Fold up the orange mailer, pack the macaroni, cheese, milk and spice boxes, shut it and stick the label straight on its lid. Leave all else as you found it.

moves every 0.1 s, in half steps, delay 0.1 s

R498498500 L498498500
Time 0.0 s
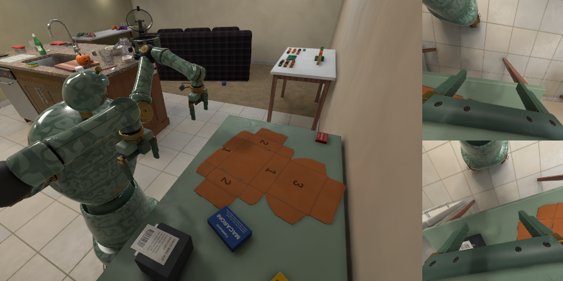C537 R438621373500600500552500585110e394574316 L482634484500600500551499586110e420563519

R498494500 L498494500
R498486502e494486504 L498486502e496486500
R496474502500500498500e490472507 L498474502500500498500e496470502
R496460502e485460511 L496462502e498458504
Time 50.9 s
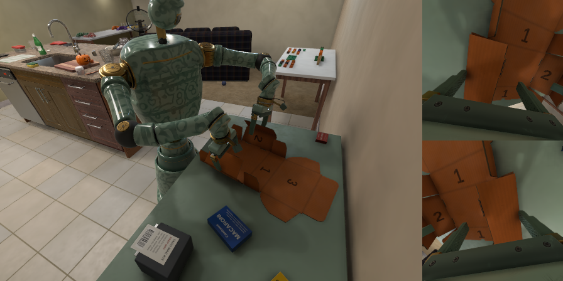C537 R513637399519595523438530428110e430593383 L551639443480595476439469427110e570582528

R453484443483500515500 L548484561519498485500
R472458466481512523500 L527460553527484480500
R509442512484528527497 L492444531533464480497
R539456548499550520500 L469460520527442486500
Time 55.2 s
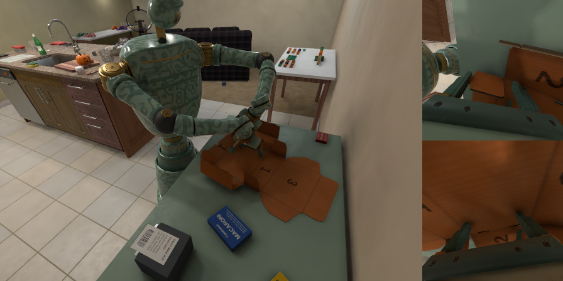C537 R544658433530589535424500564100e457596406 L534651459459585534565553446087e567577506

L540476464494500492500
L548478459483498477500
L553482455474498469500
L553488455470500464500
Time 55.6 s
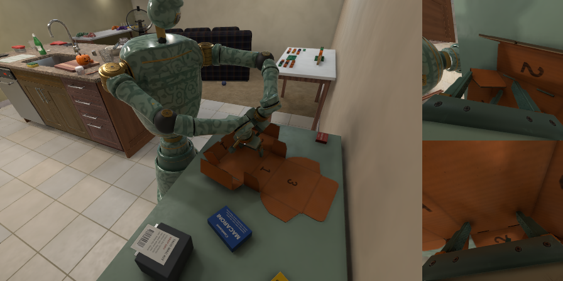C537 R544658433530589535424500564100e457596406 L541646452466590527569544442087e567574506

L552494457470500462503
L544500461470500464500
L536502470472500468500
L523502483481500479500
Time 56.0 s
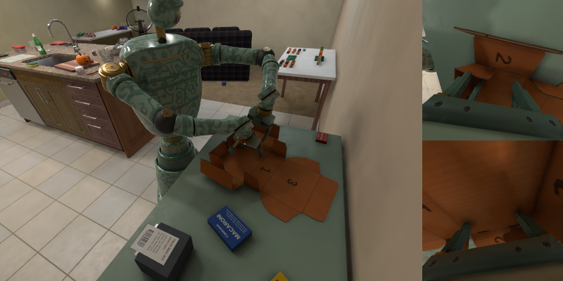C537 R544658433530589535424500564100e457596406 L551644443490599508576513436090e568572509

L512502491491498490500
hold
hold
hold
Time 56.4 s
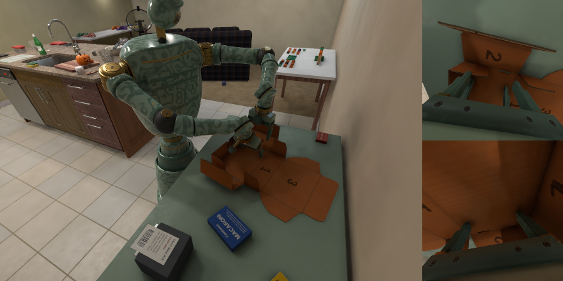C537 R544658433530589535424500564100e457596406 L553644442496600502577504436090e568572510

hold
R492478496496500504496
R486438493492500508490
R483406491490500509500
R476406495490498509481
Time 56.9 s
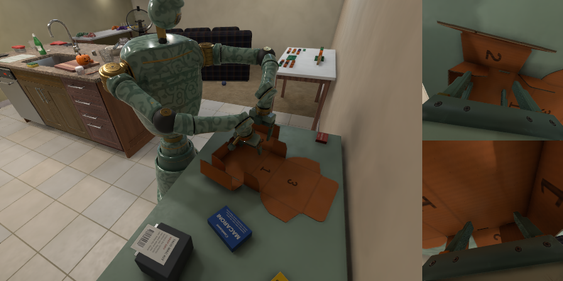C537 R542650432527591532424500565090e457589401 L553644442496600502577505436090e568572510

R450428509488498509500e484438463
R425456524487500511480 Le500494500
R410478529487500513500
R412494531487500513489
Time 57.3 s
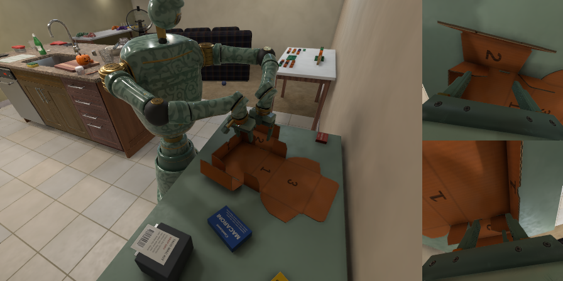C537 R531637435521595524424501565051e452577393 L553644442496600502577504436090e568571510

R437536522491500511500 L500504502
R471570510496498506492
R490560503
R498528502500500500468 L504500498500500496503
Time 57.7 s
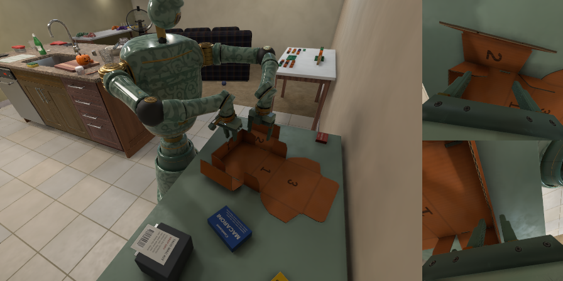C537 R520646439515597519423500564032e450581392 L553644442496600502577504436090e568571510

R498508502 L519480487494500492500
L542462471489500487505
R498506500 L567468452483500479500
R498508500 L580492437479500475500
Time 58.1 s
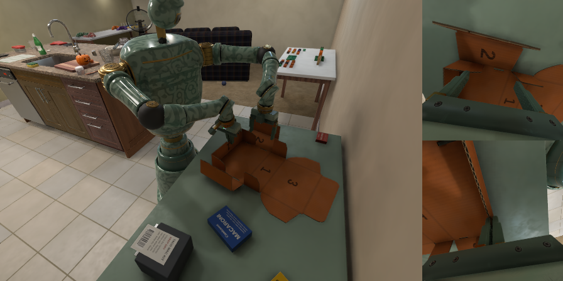C537 R520648439516597518424501565003e450582393 L559639437503600497577496436098e568569509

L575526442481500477500
L561550452485500481500
L536578472
L513590489
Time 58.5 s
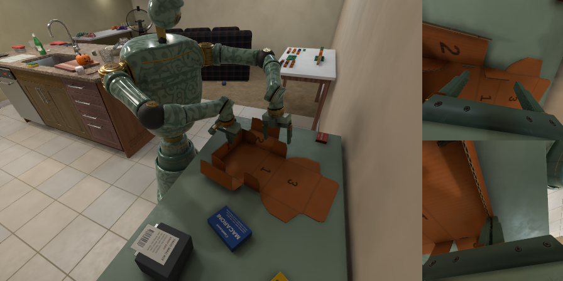C537 R520648438516597518424501565003e450582393 L574646426517597485575477438098e566576504

L494560504
L483518515500500500497
R498510502 L483492515496500494500e509486519
L487486513489500487500
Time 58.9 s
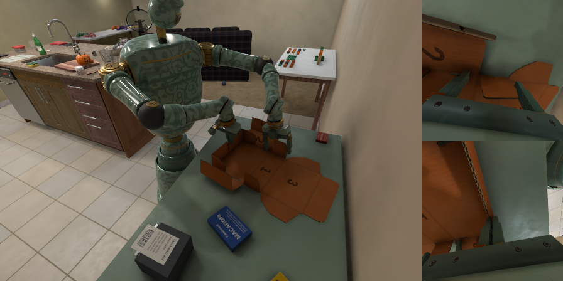C537 R520648439516597518424501564003e450582392 L573655427519597484575476438095e566579505

L485484513487500485500
L481482515489500487500
L475472519502500504500
L467464526519500523500
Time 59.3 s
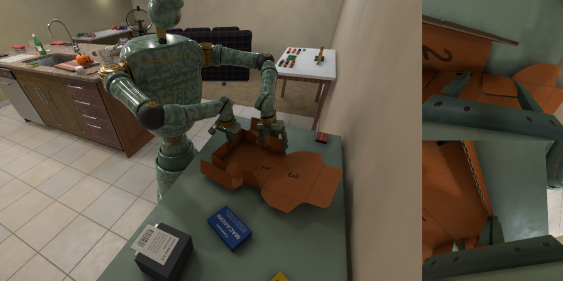C537 R520648439516597518423500564003e450582392 L569651430528593477571464440096e568576510

L462462532530500536500
L456462537535500542500
L450468539532502540500
L448478541528502534500
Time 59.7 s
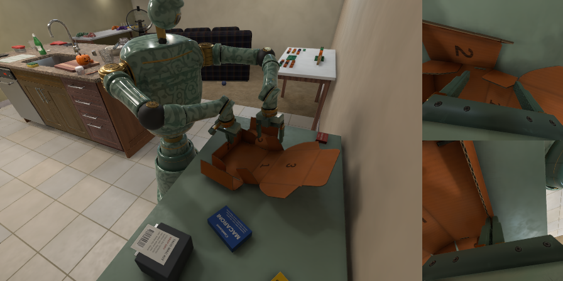C537 R520648439515597519423500564003e450582392 L561641437501600498577498436096e568570508

L446498543519500521500
L450512541509500510490
L462520532
L475520521502500504471
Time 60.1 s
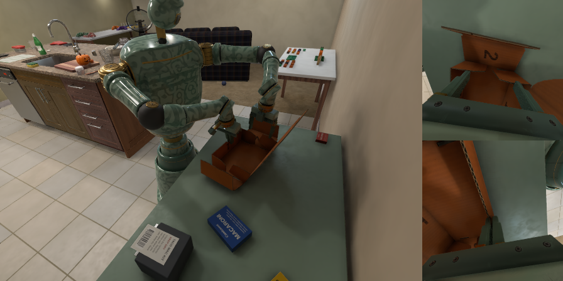C537 R520648439516597519423500564003e450582392 L552641444494600505577508436085e568569511

L485520511500500500500
L492518504498500496494
L494516500496500496500
L496512498496500496500
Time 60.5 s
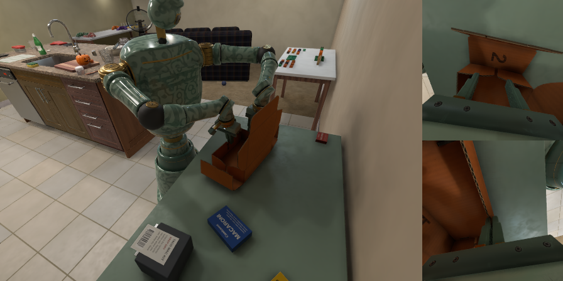C537 R520648439516597519423500564003e450582392 L550644446496600503577505436059e569570512

hold
hold
R502506498500502502521 L498512500
R502498498 L498514500
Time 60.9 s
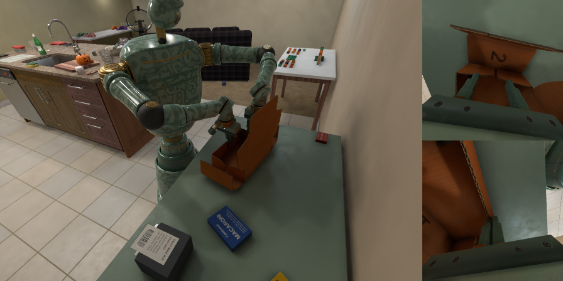C537 R520648439516597519423500564005e450582393 L549644445498600501577502436059e569571512

R502458500
R500414496500498498508
R499404478498484494500
R495420456494468492517 L500514502
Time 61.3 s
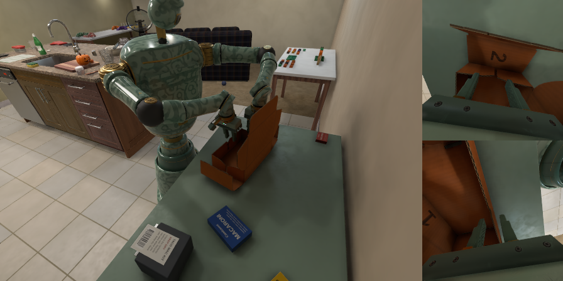C537 R520637438516597519422501562032e448574390 L549644445498600501577502436058e569571512

R492450428489448487500
R489476407487430481517
R488490397485422479500
R488492395485422479517
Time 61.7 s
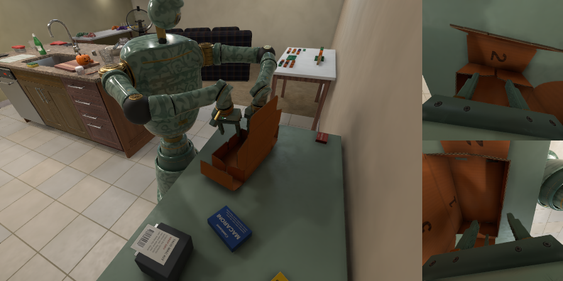C537 R517627422520596518404515524065e438575384 L549644445498600501577502436058e569571512

R488492395485422479500
R486492397485420479517
R486490399483420479500
R488494401485422479511
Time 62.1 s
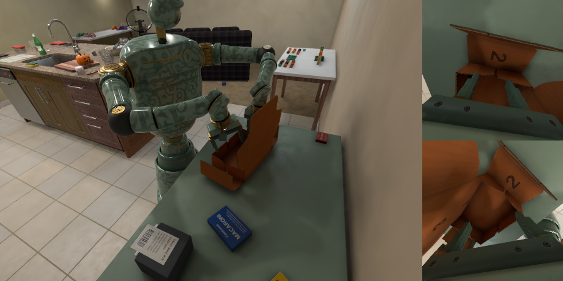C537 R514625397525595520414531459099e429581380 L549644445498600501577502436058e569571512

R491516412489432479500
R492544432495446478500
R496574462503470482500
R499588490507490488500
